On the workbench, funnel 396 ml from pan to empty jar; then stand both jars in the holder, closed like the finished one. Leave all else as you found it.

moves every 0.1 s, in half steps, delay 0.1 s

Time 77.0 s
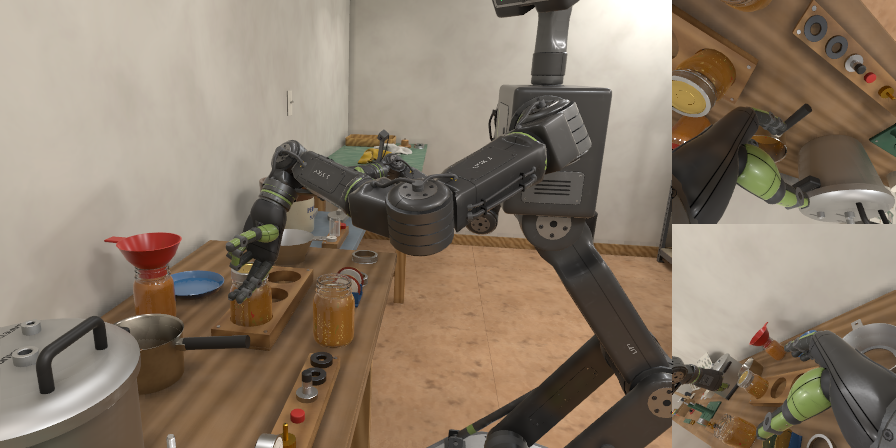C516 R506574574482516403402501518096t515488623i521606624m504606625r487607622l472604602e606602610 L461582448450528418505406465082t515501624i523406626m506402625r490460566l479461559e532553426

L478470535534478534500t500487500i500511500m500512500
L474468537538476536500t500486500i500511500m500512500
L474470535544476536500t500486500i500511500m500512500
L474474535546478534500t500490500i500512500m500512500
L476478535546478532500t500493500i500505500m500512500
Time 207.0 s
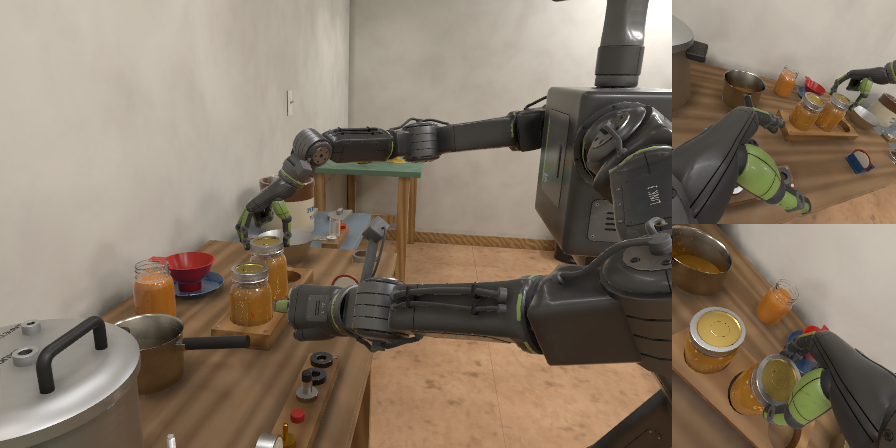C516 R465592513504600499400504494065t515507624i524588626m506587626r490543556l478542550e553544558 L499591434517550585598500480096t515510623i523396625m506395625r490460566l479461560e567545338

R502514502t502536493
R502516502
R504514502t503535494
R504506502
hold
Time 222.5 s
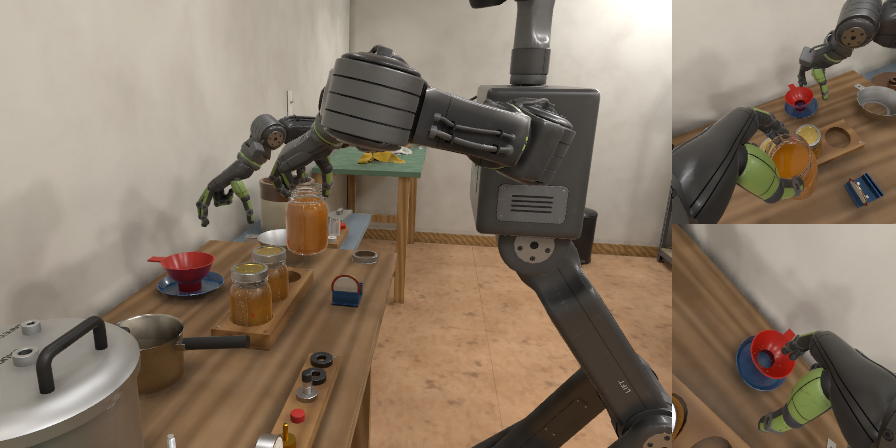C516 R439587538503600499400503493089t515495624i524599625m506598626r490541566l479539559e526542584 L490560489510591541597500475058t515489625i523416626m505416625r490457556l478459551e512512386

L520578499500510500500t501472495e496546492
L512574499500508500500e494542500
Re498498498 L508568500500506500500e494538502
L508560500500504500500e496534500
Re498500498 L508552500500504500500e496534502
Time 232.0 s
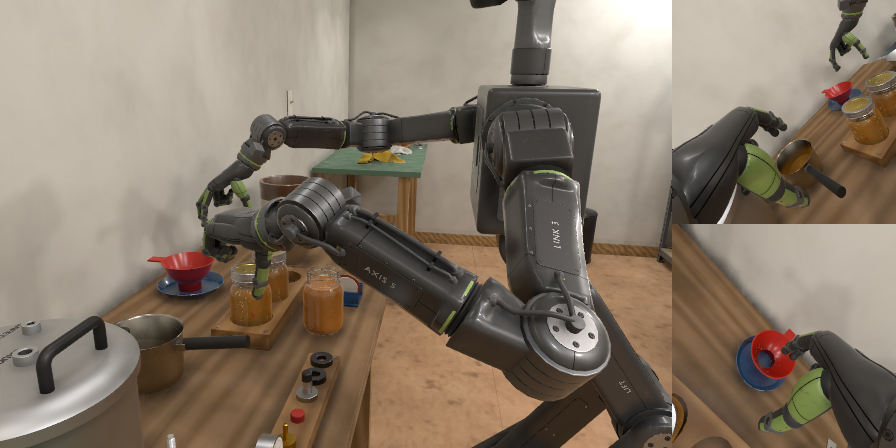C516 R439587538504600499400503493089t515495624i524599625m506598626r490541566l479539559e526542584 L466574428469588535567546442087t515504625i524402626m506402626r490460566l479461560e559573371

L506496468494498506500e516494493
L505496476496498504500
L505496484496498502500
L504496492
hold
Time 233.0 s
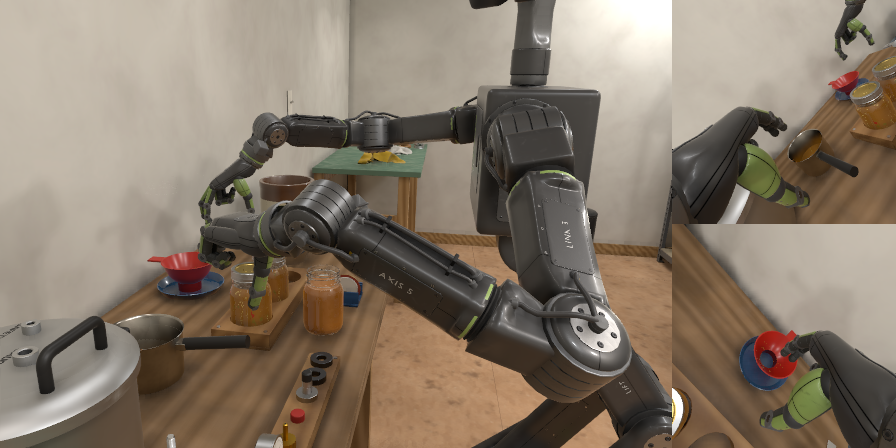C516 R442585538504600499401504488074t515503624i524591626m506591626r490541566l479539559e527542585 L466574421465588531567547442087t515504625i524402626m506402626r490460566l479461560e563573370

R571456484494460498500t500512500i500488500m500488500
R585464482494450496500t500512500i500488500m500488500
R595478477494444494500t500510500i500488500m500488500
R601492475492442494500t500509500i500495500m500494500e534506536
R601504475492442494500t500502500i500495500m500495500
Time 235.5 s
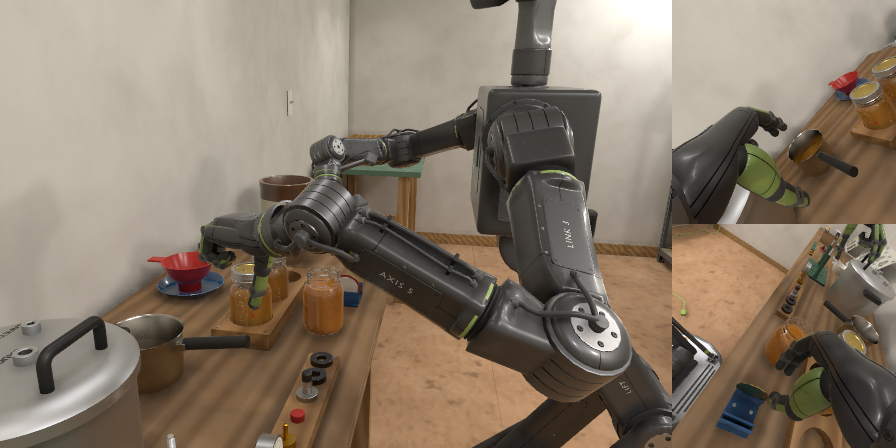C516 R503596521517598496481499402030t515525624i523569625m506569625r490540566l478539559e547555603 L466574421465588531567547442087t515504625i524402626m506402626r490460566l479461560e563573370

R510534499
R512550501
R512556501
R512554501
R512546499
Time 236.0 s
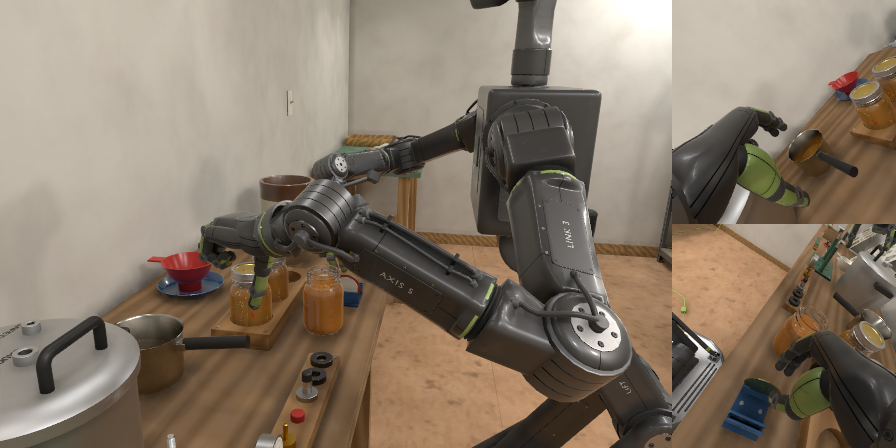C516 R506608521517598496481499402028t515525624i523568625m506568625r490540566l478539559e549559603 L466574421465588531567547442087t515504625i524402626m506402626r490460566l479461560e563573370

R508534500
R506524500
R504512502
hold
hold
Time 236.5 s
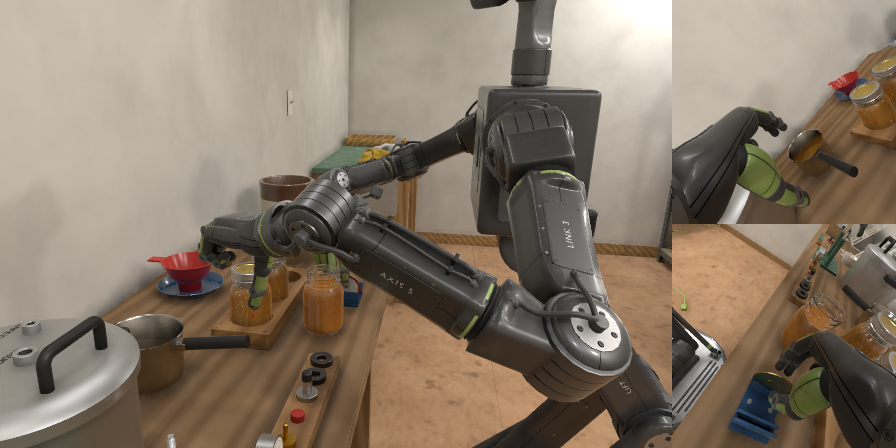C516 R507615520517598496481499402028t515525624i523568625m506568625r490540566l478539559e551563602 L466574421465588531567547442087t515504625i524402626m506402626r490460566l479461560e563573370

hold
Rt500505500i500496500m500495500
hold
Ri500495500m500495500
Rt500504500i500495500m500495500
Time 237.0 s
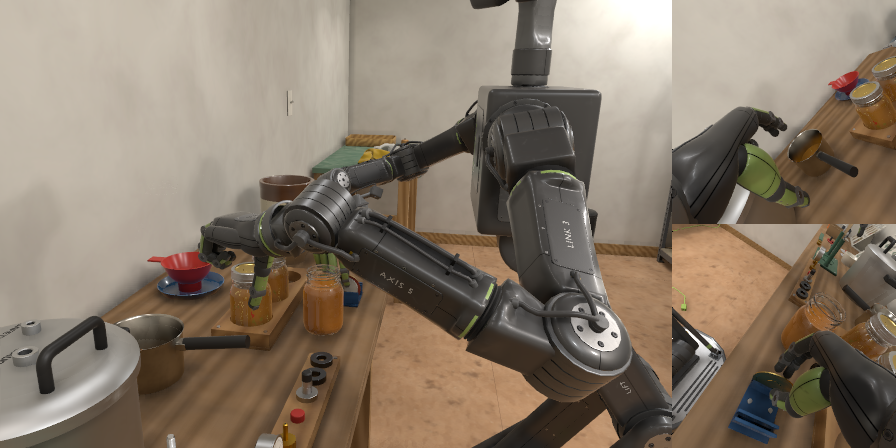C516 R507615520517598496481499402020t515530624i523564625m506564625r490540566l478539559e551563602 L466574421465588531567547442087t515504625i524402626m506402626r490460566l479461560e563573370

Rt500504500i500495500m500495500
Rt500504500i500495500m500495500
Rt500504500i500495500m500495500
Rt500504500i500495500m500495500
Rt500504500i500495500m500494500
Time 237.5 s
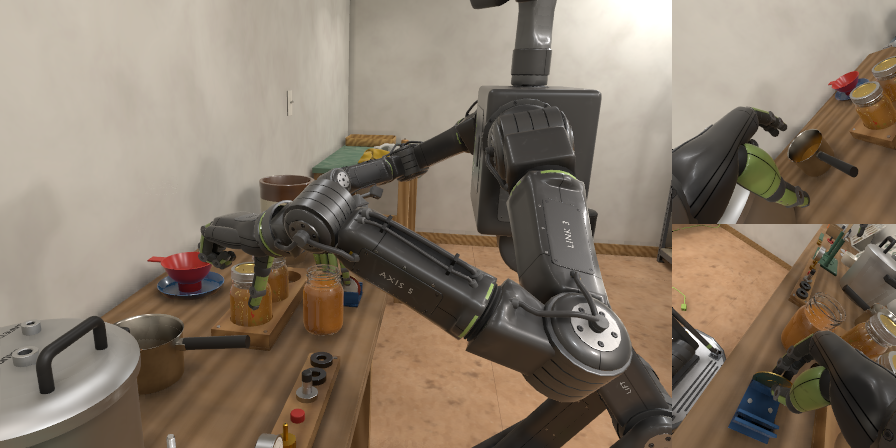C516 R507615520517598496481499402006t515535624i524557625m506556626r490540566l478539559e551563602 L466574421465588531567547442087t515504625i524402626m506402626r490460566l479461560e563573370

Rt500504500i500495500m500495500
Rt500501500i500497500m500499500
Rt500506498i499498499m500498498
Rt501512496i499496498m500495497r500500497l501500498
Rt502515494i499495497m499493496
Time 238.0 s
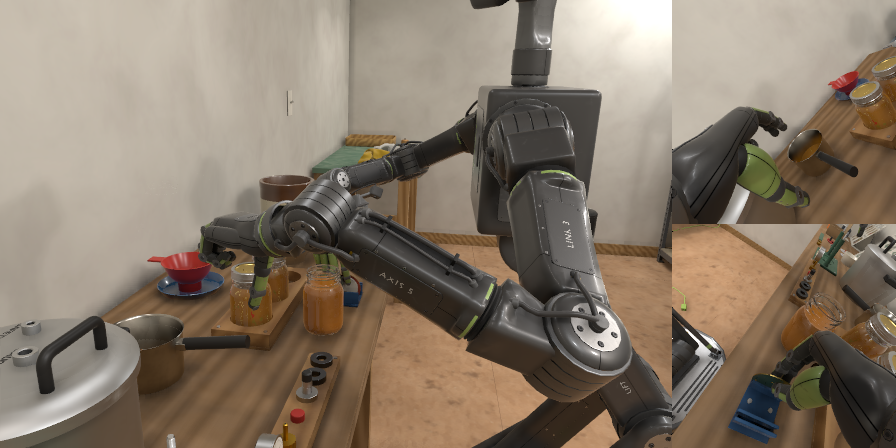C516 R507615521517598496481499402000t515538624i523553626m506553626r490540566l478539559e551563602 L466574421465588531567547442087t515504625i524402626m506402626r490460566l479461560e563573370

R500498500i499494497r500500497l501501497
Ri498493497m499492496r500500497
Rr500500497l501500498
Rt501513496r500500497l500500498
hold
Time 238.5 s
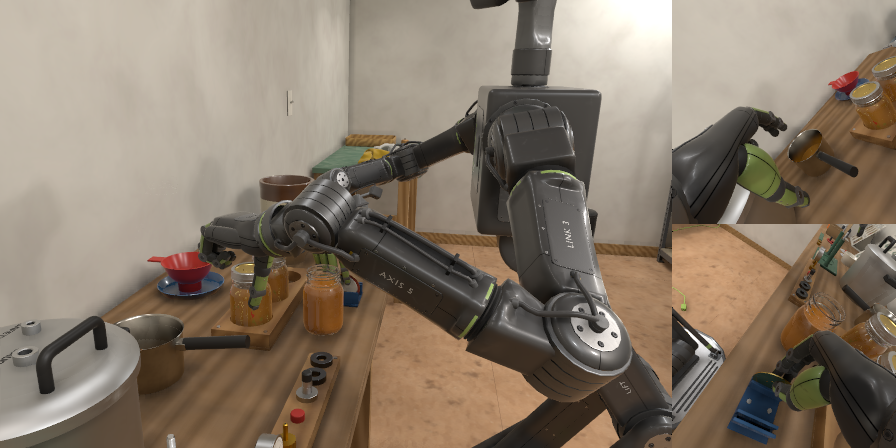C516 R507615520517598496481499402000t515539624i523553625m506552625r490540561l479540555e551563602 L466574421465588531566547442087t515504625i524402626m506402626r490460566l479461560e563573370

Rr500501497l500500498
hold
R502498502r500501498l500501498
hold
hold
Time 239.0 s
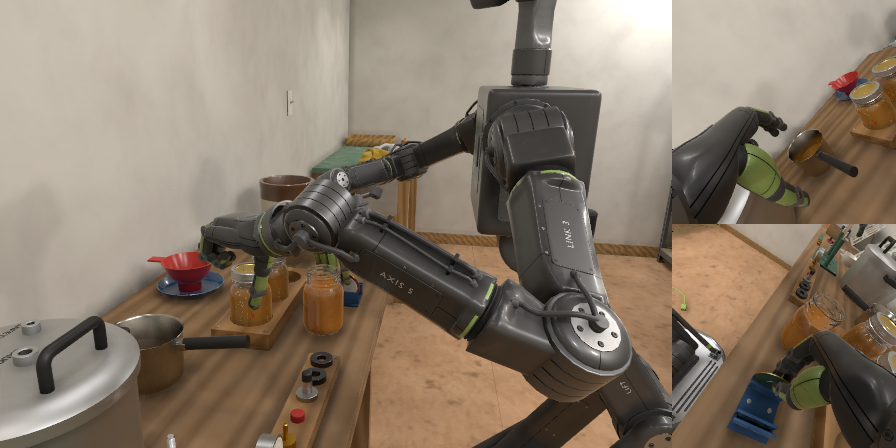C516 R507615520517598496481499402000t515539624i523553625m506552625r490541557l479540552e551563602 L466574421465588531567547442087t515504625i524402626m506402626r490460566l479461560e563573370

R502490502r499501499l500501499
R502478502
R502468502
R502464502
R502462502
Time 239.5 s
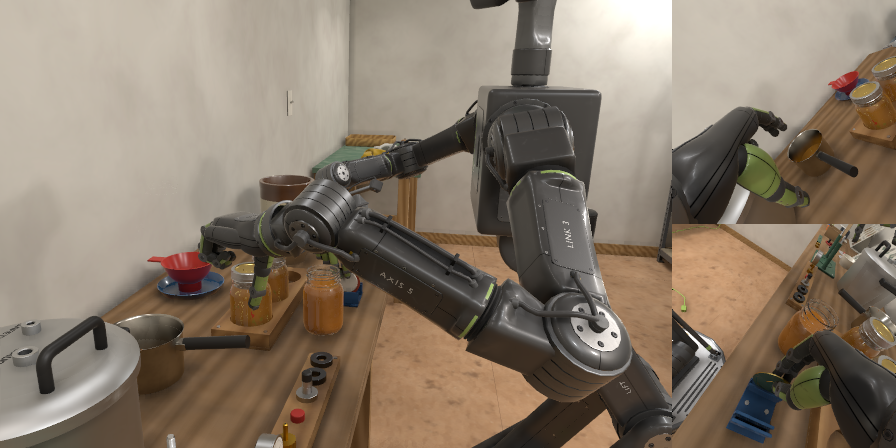C516 R507610520517598496481499402000t515539624i523553625m506552625r490542556l478542551e551562603 L466574421465588531567547442087t515504625i524402626m506402626r490460566l479461560e563573370

R502458502
R502458500
R502466500
R502476502
hold
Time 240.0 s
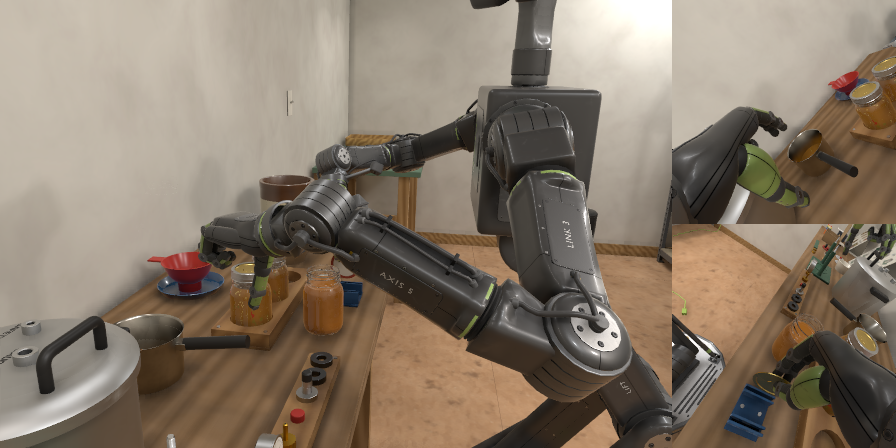C516 R507601520517598496481499402000t515539624i523553625m506552625r490542556l478542551e549558604 L466574421465588531567547442087t515504625i524402626m506402626r490460566l479461560e563573370

hold
hold
R500498500500508492500
R498496500499516484500e494494498
R494496500499526476500
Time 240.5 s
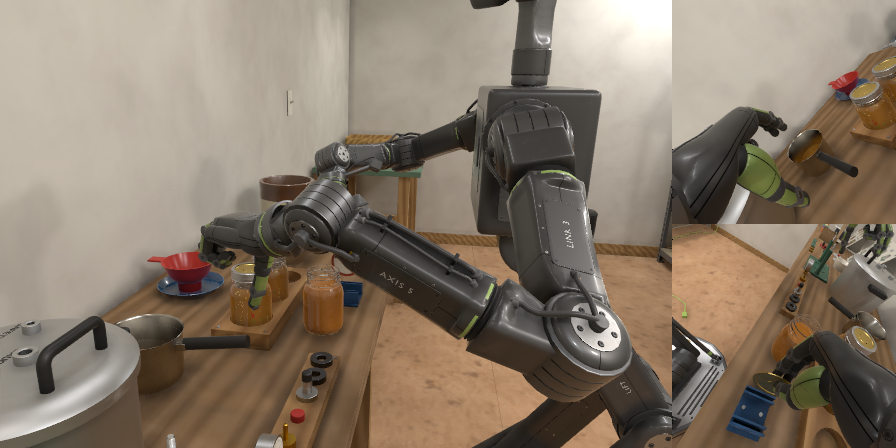C516 R507600520521598495477500403000t515539624i523553625m506552625r490542556l478542551e549557604 L466574421465588531567547442087t515504625i524402626m506402626r490460566l479461560e563573370

R494496500496532470500
R494496500496538464500
R494496502496542460500
R492496502496542460500
R494498502496542460500
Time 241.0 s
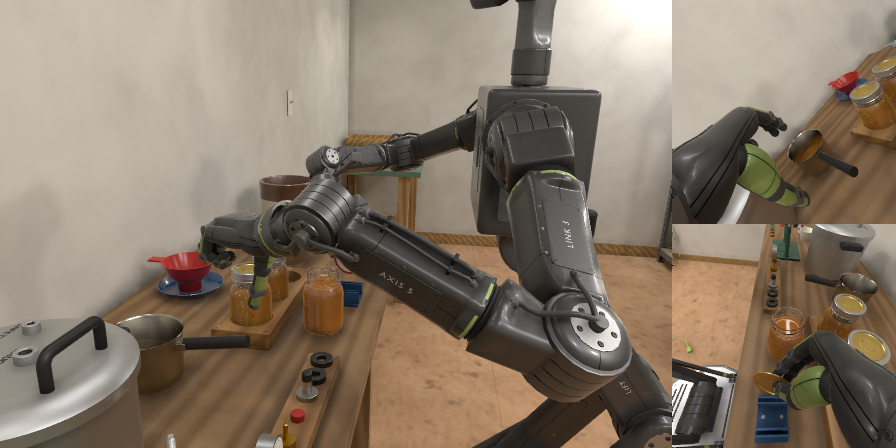C516 R505599520547586481447510416000t515539624i523553625m506552625r490542556l478542551e548557603 L466574421465588531567547442087t515504625i524402626m506402626r490460566l479461560e563573370

R496498500496544460500
R494498502496544460500
R494496502494542460500e508496508
R496496502494542458500
R498498502496544458500
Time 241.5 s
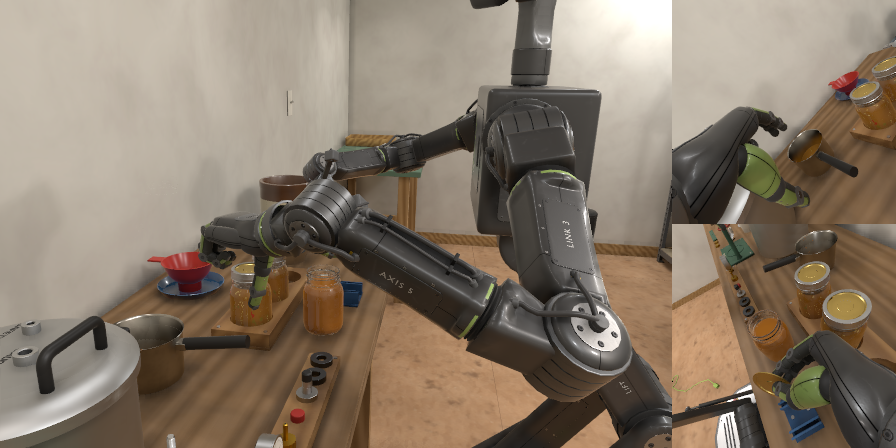C516 R504597519563562454426532441000t515539624i523553625m506552625r490542556l478542551e550558604 L466574421465588531566547442087t515504625i524402626m506402626r490460566l479461560e563573370

R498500502496544460500
R500498502496542460500
R500496502496542458500
R500496502496544458500
R500498500496544460500
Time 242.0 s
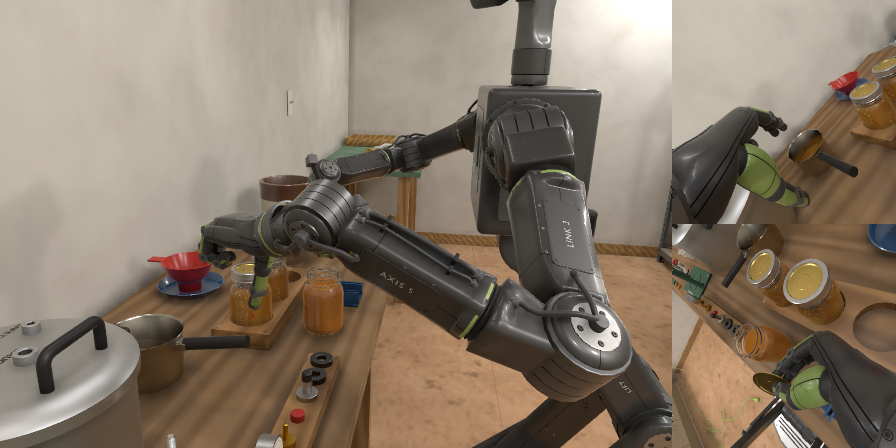C516 R503596518558535427426561470000t515539624i523553625m506552625r490542556l478542551e554558607 L466574421465588531567547442087t515504625i524402626m506402626r490460566l479461560e563573370

R502498500496542460500
R502496502496542458500
R502496502496542458500e517486515
R504496500494544458500t501514495m500493497r500501499
R504494498494544458500
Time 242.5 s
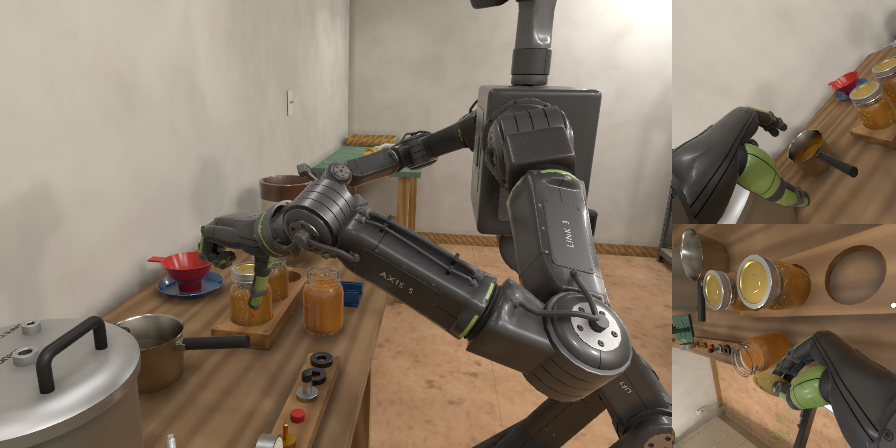C516 R502595517533513407448585494000t515539624i523553625m506552625r490542556l478542551e559556610 L466574421465588531567547442087t515504625i524402626m506402626r490460566l479461560e563573370

R504494498496542458500
R502494498496542460500
R504494498496542460500
R506494498496538462500
R504494498496532468500
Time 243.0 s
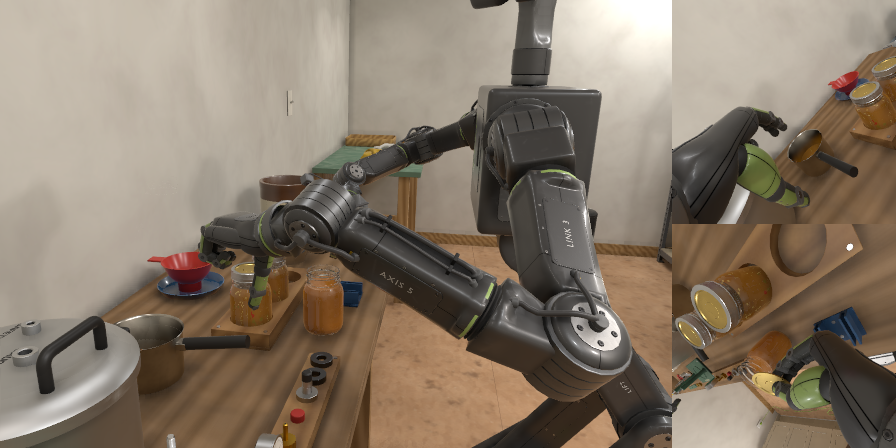C516 R501593516497503400484599503000t515539624i523553625m507552626r490543556l478542551e563553613 L466574421465588531567547442087t515504625i524402626m506402626r490460566l479461560e563572370

R502496498497524476500
R502496500499516484500
R502496500500508492500
hold
hold
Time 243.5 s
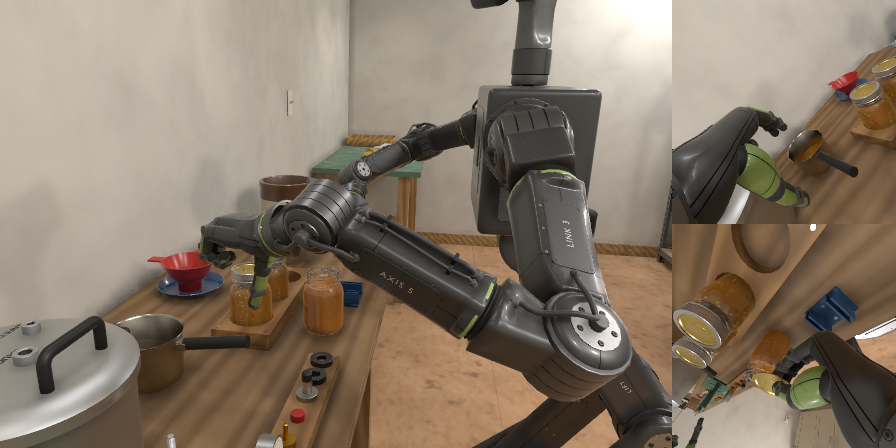C516 R500593515481503402501600503000t515539624i523553625m507552626r490543556l478542551e563551614 L466574421465588531567547442087t515504625i524402626m506402626r490460566l479461560e563572370

L507490520494510500500t500495500i500504500m500505500
L514482539488520499500t500496501i499500500m500501500
L521474561484530495500t500487501i499505501m500506500r500500498l500499498
L526474575480536493500t499495500i500503500r500500501l500499500
Ri499494498 L526480579478538493500t499496499i500508500r500500501l500500501
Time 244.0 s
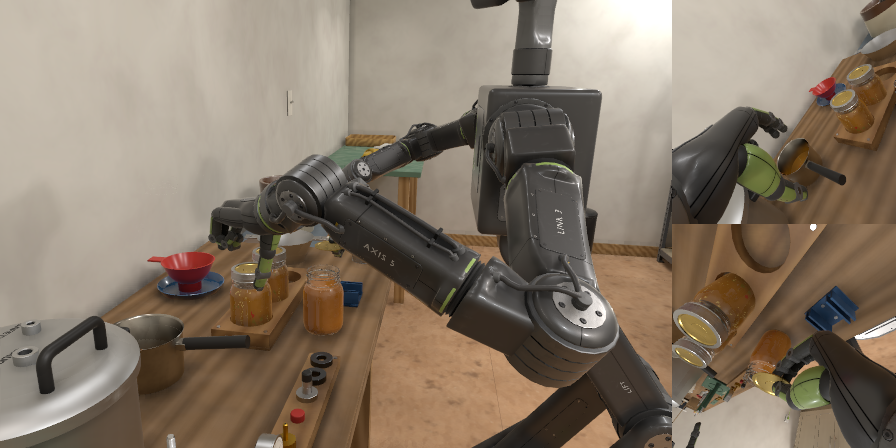C516 R500593515481503402501600503000t515539624i523553625m507552626r490543556l478542551e563551614 L470570430473592528556538427074t516495626i523406626m506407626r490460565l479461559e557566367

L526490573480536493500t500503499i500501499m500504500
L528496573480536493500t500500499i500501499e427494524
L532500584478542491500t500501500i500498500m500501500e407532555
L535504598476546491500t501486500i500507500m500507499r500500498l500500498e390536580
L535510604474550491500t500494500i500504500m500503499r500500499l500500499
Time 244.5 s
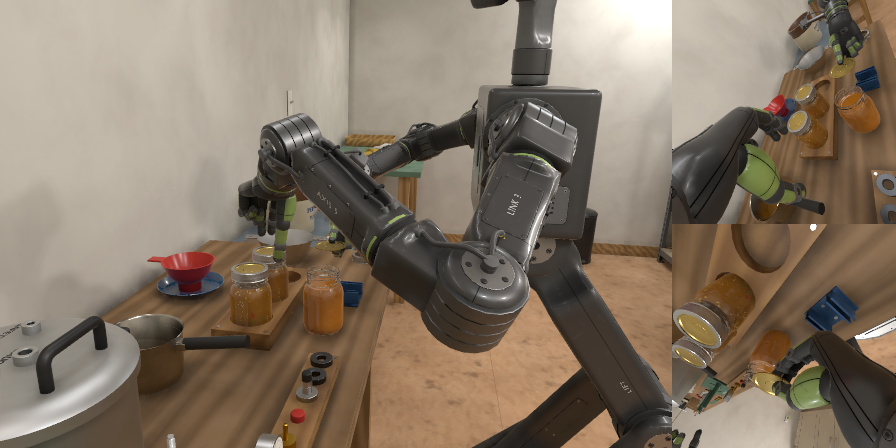C516 R500593515481503402501600503000t515539624i524553625m507552626r490543556l478542551e563551614 L478570451488598514527517405069t515495625i523410626m506412626r490460566l479461560e537559371

L537518602472550491500t501484499i500509500m500508499r500500498l500500498
L535524592474544491500t499507500i500498500m500497501r500500501l500500501e416500584
L530528577478536493500m500496501
L523526557486528495500
L518520539490520497500
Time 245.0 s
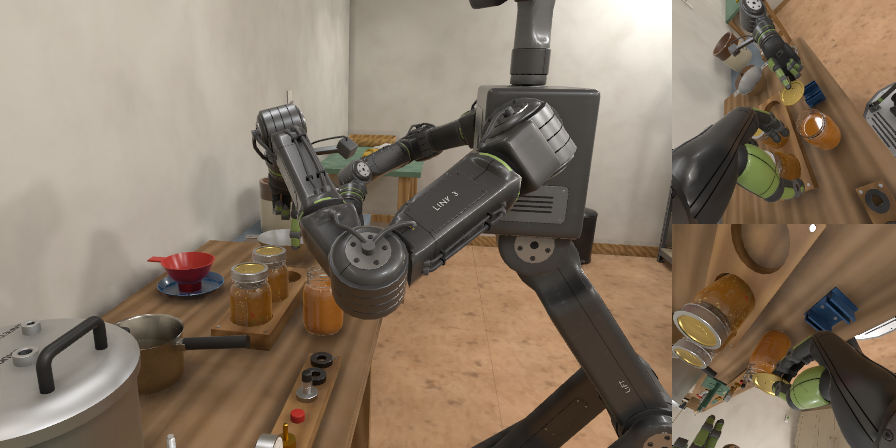C516 R500593516481503402501600503000t515539624i524553625m507552626r490543556l478542551e564551614 L486577474497600492487492401064t515492625i523413626m506414626r490460566l478461560e512562395

L511510519496510498500
hold
hold
L502498498500500500500
hold
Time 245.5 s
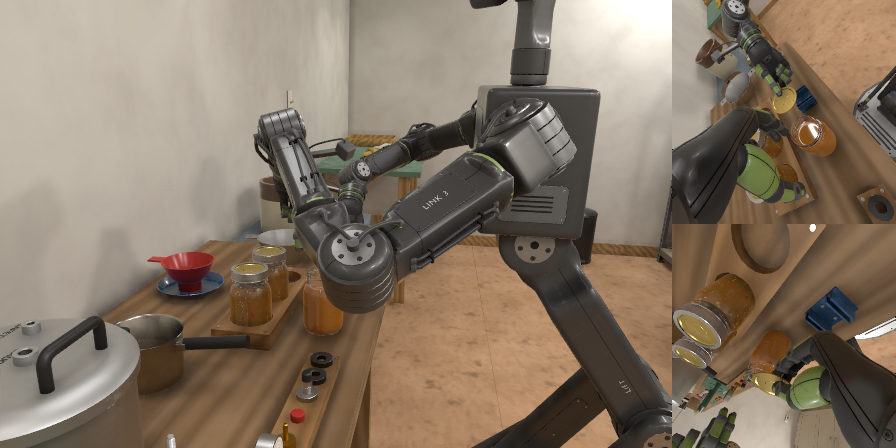C516 R500593516481503402501600503000t515539624i524553625m507552626r490543556l478542551e564551614 L488579478497599490480489403066t515494625i523413626m506413626r490460566l478461560e509563401

R502500496 L502500502
R499502482502502500500e482496493 L508510510
R496504464506502500500 L517522517
R496504452506500502500 L521528521
R496506452506500500500 L521530523
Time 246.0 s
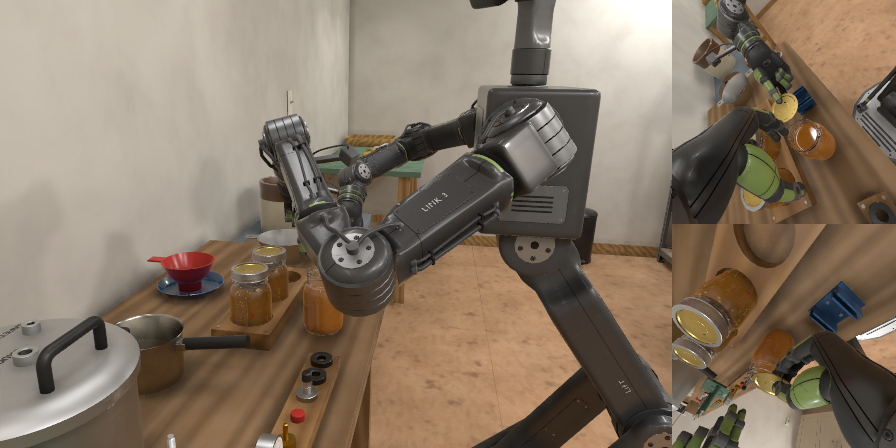C516 R500594511480506402501600506000t515539624i524553625m507552626r490543556l478542551e560550613 L490582481498599489480489403066t515494625i523413626m506413626r490460566l478461560e509565402

R496510464506500500500 L523530525
R499512476 L521530523
R501514488t502514495m499492496 L517526517
R502512494 L510522509
L506516504
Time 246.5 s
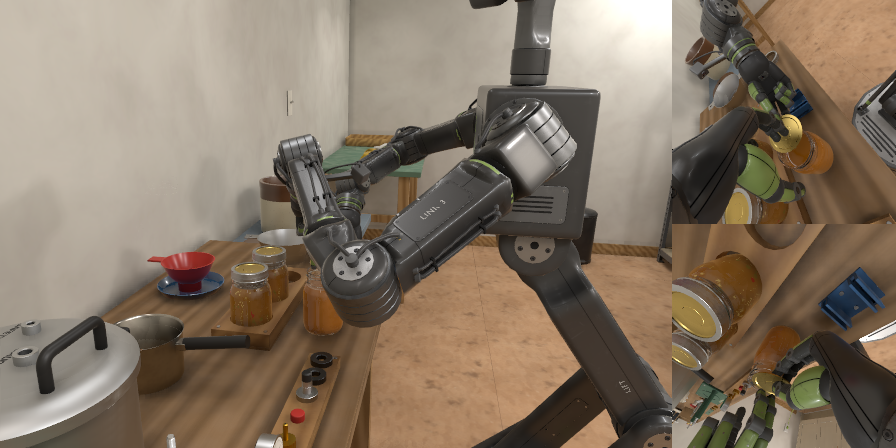C516 R499597503481509402501600509000t515539624i524553625m507552626r490543556l478542551e552553608 L495590486498599490480489403066t515494625i523413626m506413626r490460566l478461560e511570405

L502512500
L500508498
L500504498
L502502498
Lm500499500
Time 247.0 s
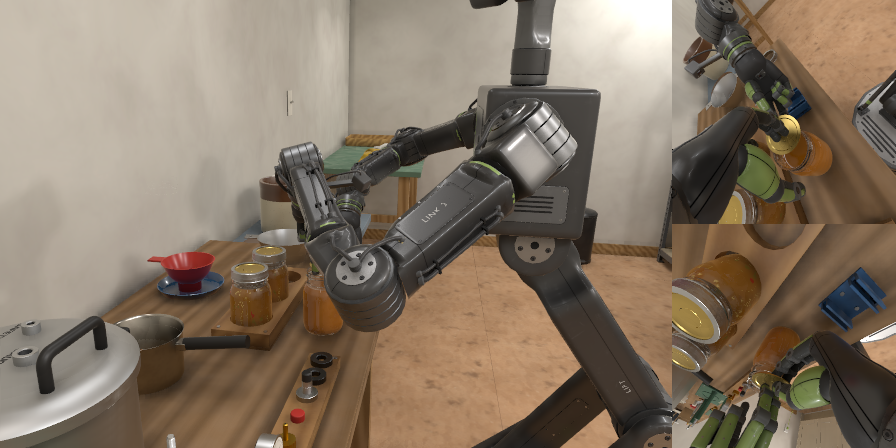C516 R499598503480509402501600509000t515539624i524553625m507552626r490543556l478542551e552553607 L495593487498599490480490403066t515494625i523413626m506413625r490460566l478461560e512571404

hold
hold
Li501500500
hold
R502498498
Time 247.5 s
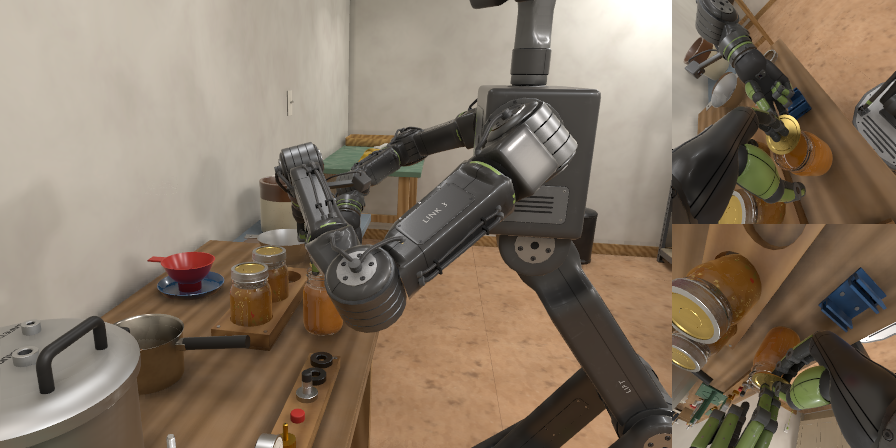C516 R499598503481509402501600509000t515539624i524553625m507552626r490543556l478542551e552553607 L495593487498600490480490402066t515494625i524413626m506413625r490460566l478461560e512572404

hold
R502496498
hold
hold
R500498498t501511497i499496499m499494497 L502500498m499498500
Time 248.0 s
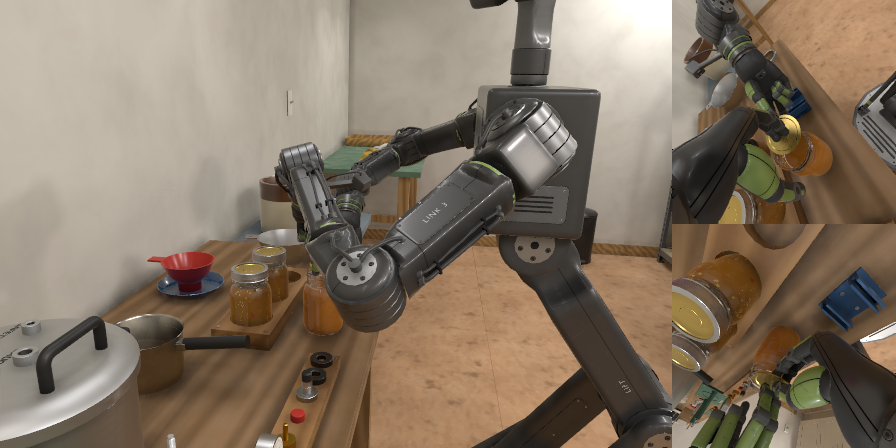C516 R499598503480509402501600509000t515539624i524553625m507552626r490543556l478542551e552553607 L495593487498600490480490402066t515494625i524413625m506413625r490460566l478461560e512572404

Rt500504499i500499500m500498499 L502498498i499500500
Rt500499500i500501500m500501500
Rt500497500i500503500m500503500 L502498500m500499500
Rt500495500i500506500m500505500
Rt500490499i500510499m500511499r500498504l500499501 Lm501500500
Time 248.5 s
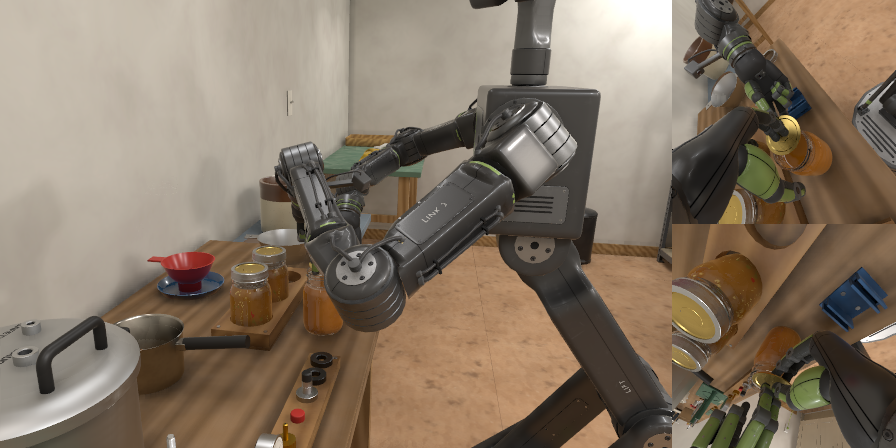C516 R498598503480509402501600509003t515537624i524555626m507555626r490543556l478542551e552553607 L495593487498599490480490402067t515494625i523413625m505412625r490460566l478461560e512571404

Rt500489500i500507500m500508500r500499504l501498505
Rt501489500m500504500r500498507l500499504
Rt501491501r500499505l500499503 L502502500
R502496500t502493501r500500503l500500502 Lm501499500
R502498508r500500502 L504502496
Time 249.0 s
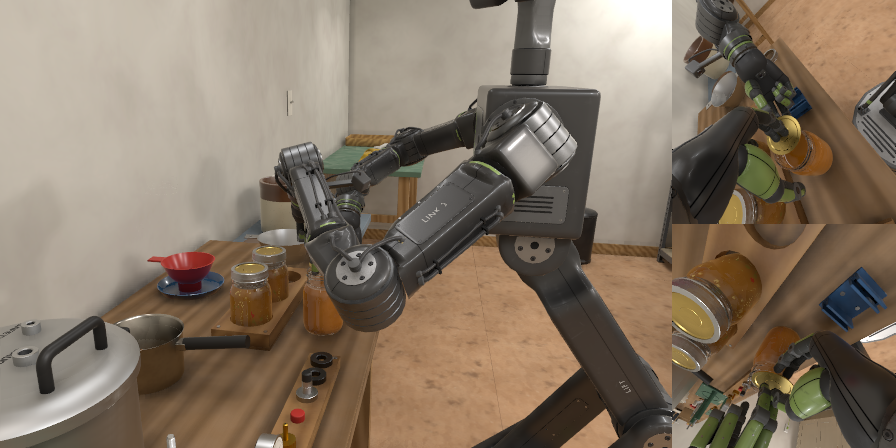C516 R499598503481509402501600509021t514527623i524564626m507563626r490540563l478540556e552553607 L495593487498599490481490402066t515494625i523413625m506413625r490460566l478461560e512571404

R505498516r500500502l501500502 L502502492
R507498524t502498501r500500502 L501500490i501500500m501499500
R508498530t502502501l500500502 L499500490
R508500536t500506500r500500501 L500496494
R510500540t499506500l500500501 L502492498
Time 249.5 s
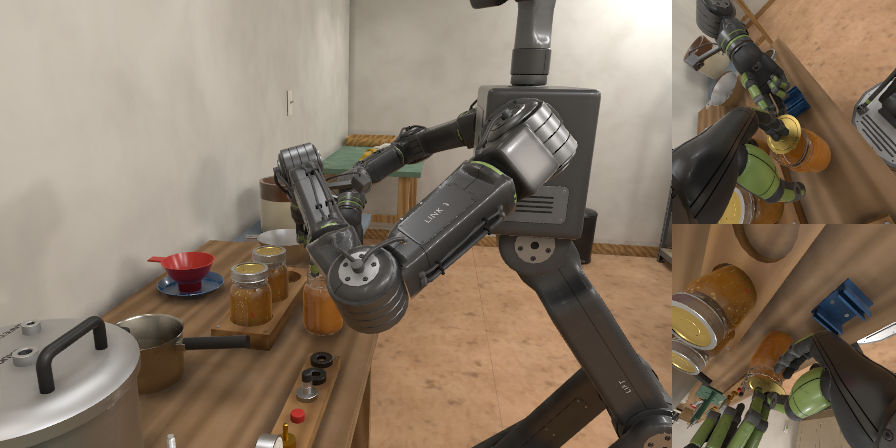C516 R500598509480509402500600509024t516525625i524564626m507563626r490541566l478540559e556552610 L495593485498599490480490402067t515494625i524413625m507412625r490460566l478461560e513571403

R512500541 L502490504
R510498540 L504492508
R510498536t500501500 L504496508m499501500
R508498532 L502500506
R505498518 L502504504
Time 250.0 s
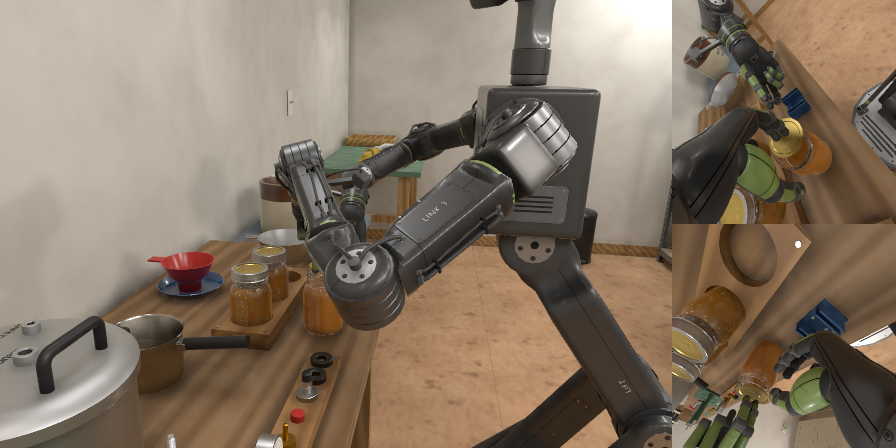C516 R502598520480508402501600509019t515530625i524564626m507563626r490540566l478539559e565550615 L495592486498599490480489403067t515494625i524413625m506412625r490460566l478461560e512571404

L502506500
L502504498
L500502496
L500502494i499500500
L500500492
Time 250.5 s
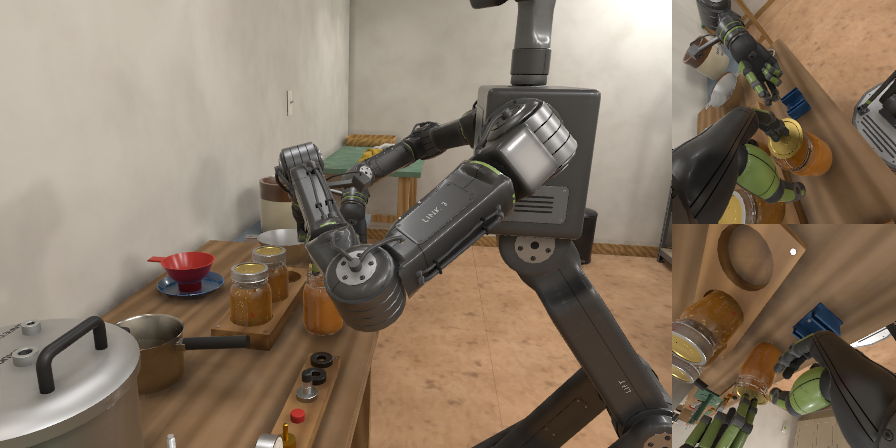C516 R502598521480508402501600509019t515530625i524564626m507563626r490540566l478539559e567550616 L495593487498599490480490403067t515494625i524413625m506413625r490460566l478461560e512571404

L499500490
L499500490m501500501
L502496492
L502492496
L502490504m500499500
